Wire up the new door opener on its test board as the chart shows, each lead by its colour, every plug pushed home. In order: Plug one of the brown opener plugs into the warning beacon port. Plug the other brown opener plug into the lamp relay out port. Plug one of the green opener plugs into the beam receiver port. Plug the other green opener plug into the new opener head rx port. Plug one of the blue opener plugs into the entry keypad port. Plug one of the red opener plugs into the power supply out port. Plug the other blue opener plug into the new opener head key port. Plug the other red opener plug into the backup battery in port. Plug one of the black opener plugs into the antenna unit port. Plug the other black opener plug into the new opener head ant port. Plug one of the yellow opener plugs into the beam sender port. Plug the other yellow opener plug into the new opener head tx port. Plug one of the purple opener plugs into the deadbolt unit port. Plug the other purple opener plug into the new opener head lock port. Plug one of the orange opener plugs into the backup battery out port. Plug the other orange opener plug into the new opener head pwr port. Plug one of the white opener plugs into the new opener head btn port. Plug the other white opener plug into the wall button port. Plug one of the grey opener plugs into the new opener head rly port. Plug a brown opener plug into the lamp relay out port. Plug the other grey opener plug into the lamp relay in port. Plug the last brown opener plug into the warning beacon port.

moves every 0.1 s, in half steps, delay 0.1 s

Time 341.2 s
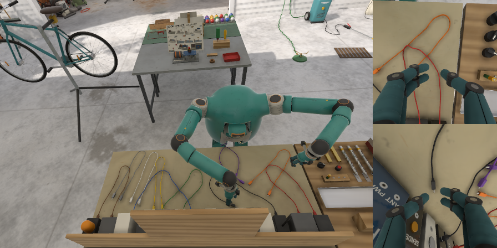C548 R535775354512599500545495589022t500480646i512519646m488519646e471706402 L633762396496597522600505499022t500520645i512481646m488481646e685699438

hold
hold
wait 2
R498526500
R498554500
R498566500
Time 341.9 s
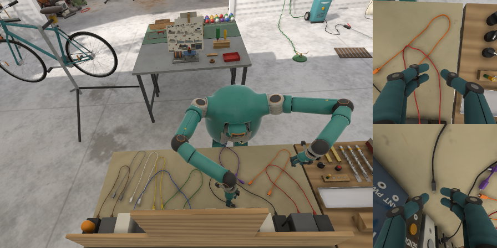C548 R534781354512599500545495589022t500480646i512519646m488519646e471709401 L633762396496597523600505499022t500520645i512481646m488481646e685699438

R498562500
R500556500
R500544500e506516496
R500524500
R500508500
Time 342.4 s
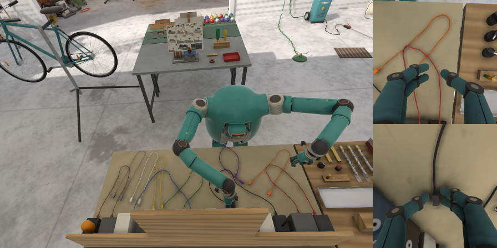C548 R534793354512599500545495589021t500480645i512519646m488519647e472715400 L633762396496597523600505499022t500520645i512481646m488481646e685699438

hold
Rt500503500i500496500m500496500
Rt500504500m500495500
Ri500495500m500495500
Rt500504500i500495500m500495500
Rt500504500i500495500m500495500
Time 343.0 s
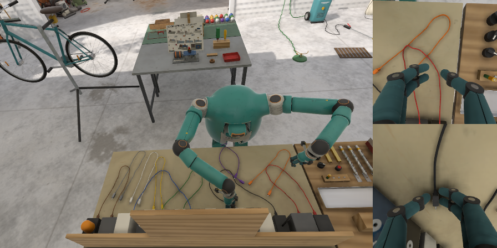C548 R534793354512599499545496589014t500483645i512515646m488514647e472715400 L633762396496597523600505499022t500520645i512481646m488481646e685699438

Rt500504500i500495500m500495500
Rt500499500i500495500m500499500
Ri500495500
Rt500501500i500499500m500498499
Rt500506498i500498499m500494498
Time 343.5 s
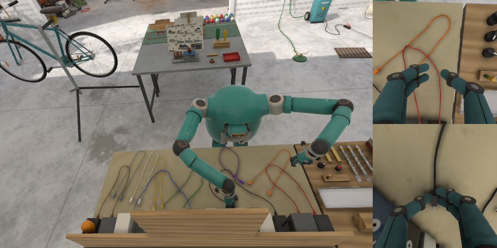C548 R534793354512599500545495589010t500484645i512509647m488512647e472715400 L633762396496597523600505499022t500520645i512481646m488481646e685699438

Rt500512496i500495497m500491497
Rt500514495i500491496m500489496
hold
hold
R500482502t500517492i500487494m500485493
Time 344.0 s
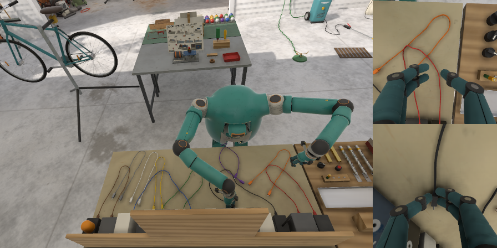C548 R534793354512599499545495589006t500487645i512509646m488511647e472715400 L633762396496597523600505499022t500520645i512481646m488481646e685699438

R500460502500504500500t500519490i500485493m500483492
R498444500500516500500t500519490
R492446500500528502500i500485493
R490460500502542502500
R488478500502556500500e492476506
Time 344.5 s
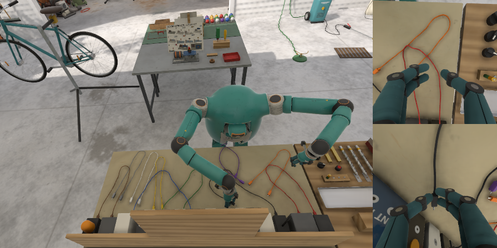C548 R533782354511599497558496581005t500488644i512509646m488511647e470708402 L633762396496597522600505499022t500520645i512481646m488481646e685699438

R488488498502560500500e492478506
R488492498502560500500e496482504
R488494498502560500500
R486494494502560502500
R488504482502554502500
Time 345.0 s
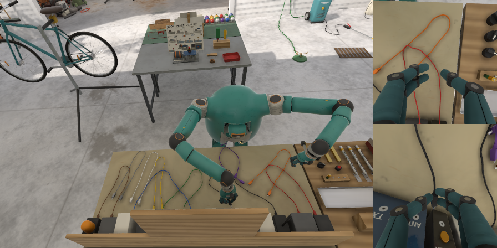C548 R530779353508599493593495536005t500488644i512509646m488511647e468704403 L633762396496597522600505499022t500520645i512481646m488481646e685699438

R491512468502546500500
R493518462500530500500
R497518464500512500500
R498512478
hold
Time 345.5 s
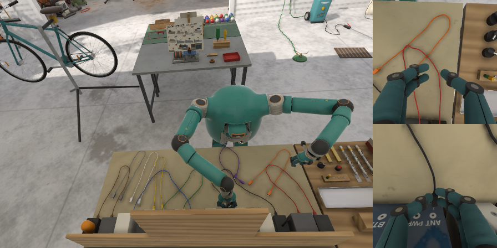C548 R528782345505600493600495507005t500488644i512509646m488511647e473708401 L633762396496597523600505499022t500520645i512481646m488481646e685699438

R500500500498500500500 L500500500
hold
hold
hold
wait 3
R500500494
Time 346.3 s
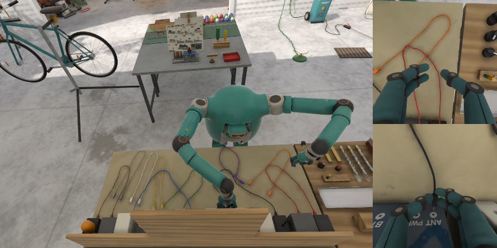C548 R528783345505600492600495507005t500488644i512509646m488511647e472707401 L633762396496597523600505499022t500520645i512481646m488481646e685699438

R498500486500498498500
R498500484
R500500486
R500502488
R500504490
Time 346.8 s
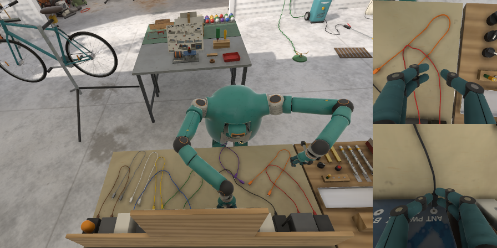C548 R527783341506599492600494508005t500488644i512509646m488511647e474709400 L633762396496597523600505499022t500520645i512481646m488481646e685699438

R500502490
R500500486t500516492i500487494m500484493
R499500476498500500500t500514494i500489495m500487494e518500496
R497500468t500516493i500487495m500485494
R497500474t500518492i500486494m500483493
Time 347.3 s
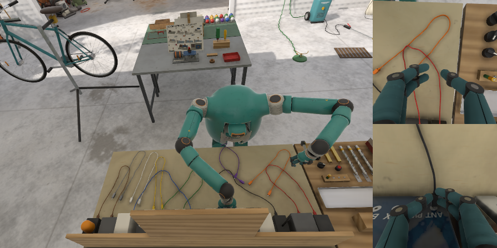C548 R527783338506600492599495509005t500488644i512509646m488511647e478710399 L633762396496597522600505499022t500520645i512481646m488481646e685699438

Rt500519491i500485493m500483492
hold
R500502484
hold
hold
R500500494
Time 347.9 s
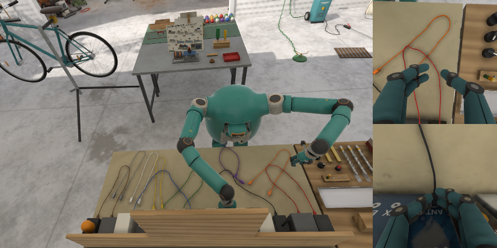C548 R527783337506600493599495509005t500488644i512509646m488511647e478710399 L633762396496597522600505499022t500520645i512481646m488481646e685699438

R500500504t500518491
Rt500513494i500491496m500489495
R500500502t500501498i500502499m500500498
Rt500493501i500509501m500507500
Rt500492501i500510501m500508500
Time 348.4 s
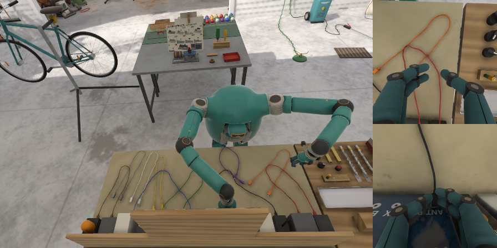C548 R527783338506599491600495508008t500486644i512510646m488512646e477709399 L633762396496597523600505499022t500520645i512481646m488481646e685699438

Rt500492501i500509501m500508500
Rt500497500i500504500m500504500
Rm500501500
Rt500501500
Rm500499500
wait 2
R500478506
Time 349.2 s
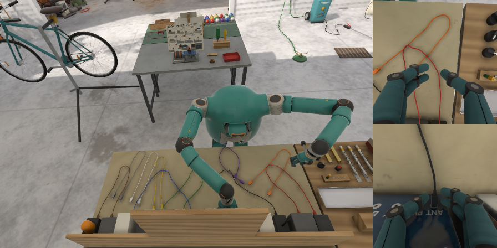C548 R527783338506599491599495508022t500480645i512519646m488519646e476709400 L633762396496597523600505499022t500520645i512481646m488481646e685699438

R500458518
R493452544
R477462566e441458529
R435476555500498500500e425468538
R395490532500496500500e415484546
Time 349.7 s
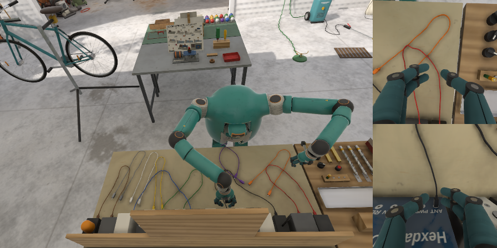C548 R521772349506599491599495509022t500480645i512519646m488519646e464700406 L633762396495597523600505499022t500520645i512481646m488481646e685699438

R374496513500496500500e417494550
R372498507502496500500
R372502507502496500500
R374500505500496500500
R372500505498496502500e447502551
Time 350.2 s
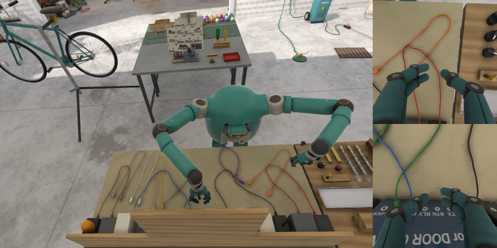C548 R486772352507599491599494513022t500480645i512519646m488519646e443701420 L633762396496597523600505499022t500520645i512481646m488481646e685699438

R374498505498496502500e457498547
R372498503500496500500e463504543
R374502505500496500500e469508537
R378506507498496500500e473506535
R388508508498496502500
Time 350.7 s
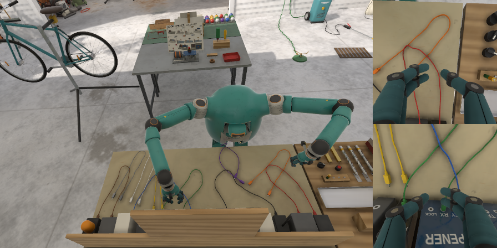C548 R451772354508599490598494517022t500480645i512519646m488519646e433702432 L633762396496597523600505499022t500520645i512481646m488481646e685699438

R412510510
R440508509500498500500
R470508505
R490504502
R500500500
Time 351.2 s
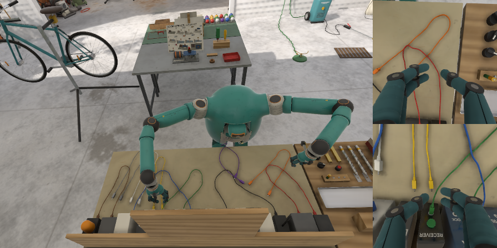C548 R436774355508599490598494519022t500480645i512519646m488519646e430704435 L633762396496597523600505499022t500520645i512481646m488481646e685699438

hold
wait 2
R498528500
R494556498500498502500
R492568498500496502500
R492566498
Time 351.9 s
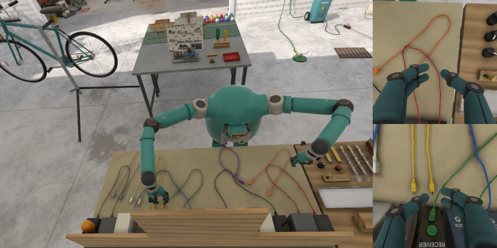C548 R436782355507599490598495520022t500480645i512519646m488519646e430708434 L633762396496597523600505499022t500520645i512481646m488481646e685699438

R496558500500498500500
R500546500e506514488
R500524500
hold
R500504502
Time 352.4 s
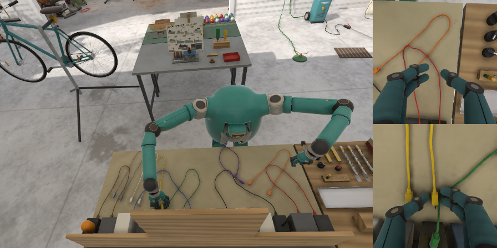C548 R435793355507599490598495521022t500480645i512519646m488519646e431711432 L633762396496597522600505499022t500520645i512481646m488481646e685699438

Rt500503500i500496500m500497500
Rt500504500m500496500
Ri500496500
Rt500504500i500495500m500496500
Rt500504500m500496500
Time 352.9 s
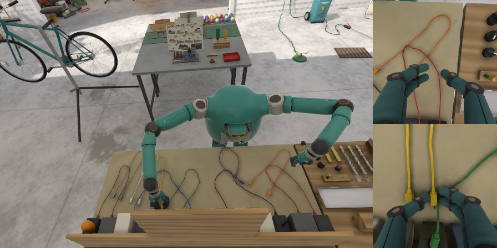C548 R435793355506599490598496521015t500483645i512515646m488515646e431711432 L633762396496597523600505499022t500520645i512481646m488481646e685699438

Ri500495500
Rt500499500i500495500m500496500
Ri500495500m500496500
Ri500500499m500495500
Ri500501500m500495500
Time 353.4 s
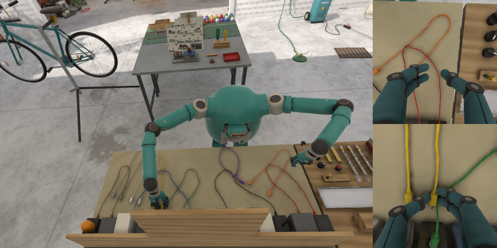C548 R435793355507599491598495521011t500483645i512510647m488512647e431711432 L633762396496597523600505499022t500520645i512481646m488481646e685699438

Rm500495500
Rm500494499
Rm500493499
Rt500499500m500493499
Rm500498499
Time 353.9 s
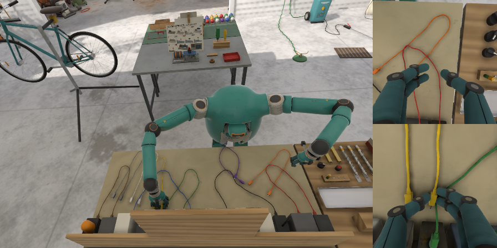C548 R435793355507599490598495521010t500483645i512511646m488508648e431711432 L633762396496597523600505499022t500520645i512481646m488481646e685699438

Rt500505499i500496499m500494497
Rt500510497i500493497m500491495
Rt500513495i500490496m500488494
hold
Rm500489495
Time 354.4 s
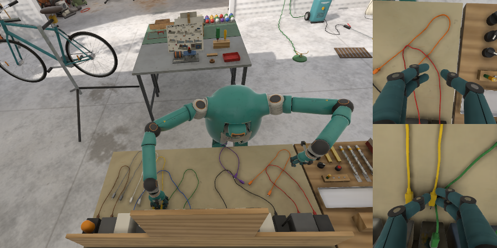C548 R435793355507599490598496521007t500484645i512509646m488507647e431711432 L633762396496597523600505499022t500520645i512481646m488481646e685699438

hold
hold
R500480502t500517493i500488495m500485493
R504456502t500519492i500487494m500483492
R518440500t500519491i500487494
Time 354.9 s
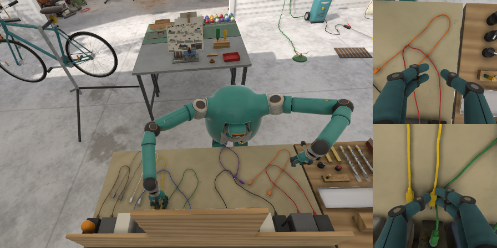C548 R435789355507599491598495521006t500485645i512508646m488507647e430709433 L633762396496597523600505499022t500520645i512481646m488481646e685699438

R536442499502500500500t500519491i500487494
R568452499m500482491
R598462498e514476486
R612468498e520476480
R616470498e523482474
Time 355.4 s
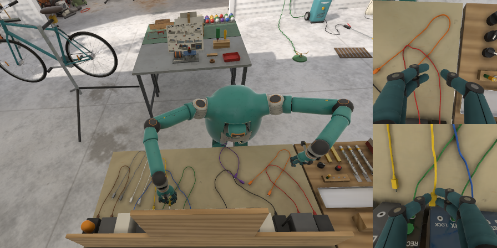C548 R456776355506599491598496521006t500485644i512508646m488507647e433703431 L633762396496597523600505499022t500520645i512481646m488481646e685699438

R616474500502500500500e527486469
R618478500e535490459
R618482498e541488457
R620486497502498498500e547488455
R620494497
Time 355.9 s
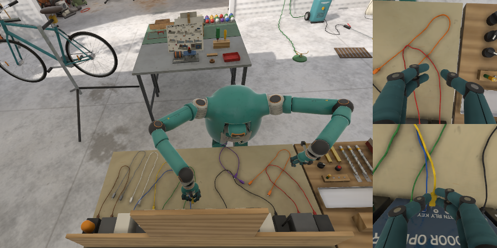C548 R489770355506599492598495521006t500485644i512508646m488507647e443699420 L633762396496597523600505499022t500520645i512481646m488481646e685699438

R620502497
R620506497
R620512497e575504448
R620518495e581504452
R618522496502498500500e589510454
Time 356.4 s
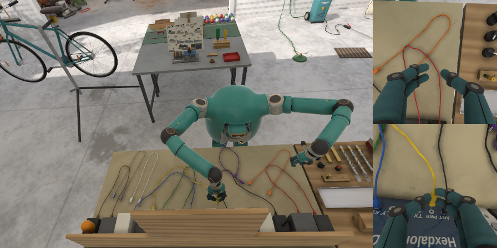C548 R522773354506600493598495522006t500485644i512508645m488507647e463700406 L633762396496597522600505499022t500520645i512481646m488481646e685699438

R612524494e589516460
R604524492e585518468
R580524480
R553526469
R527528463
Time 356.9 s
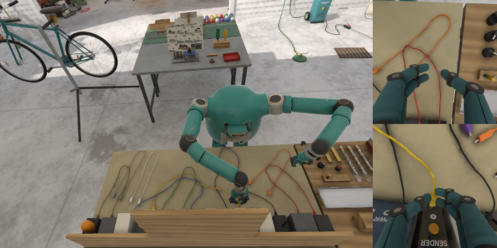C548 R547780349506600494597495522006t500485644i512508645m488507647e485706398 L633762396496597523600505499022t500520645i512481646m488481646e685699438

R509524462
R501516476
hold
hold
hold
